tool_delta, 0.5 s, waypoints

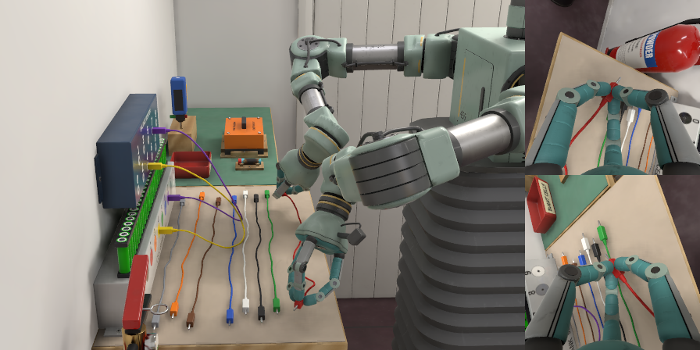R 45 584 1384, -37 73 57, 40 68 -62, 5, tips 0 -7 143, 12 5 145, -11 5 145. L 64 587 922, -37 74 -56, -41 -67 -62, 6, tips 0 8 143, 12 -4 145, -11 -4 145. Base. Camera 635, 0 37 93, 100 0 0

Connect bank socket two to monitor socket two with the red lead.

R421475423502468466495t500499500i485498492m514497492 L440526477499469532495t500501500i485501493m514502493 B500500500
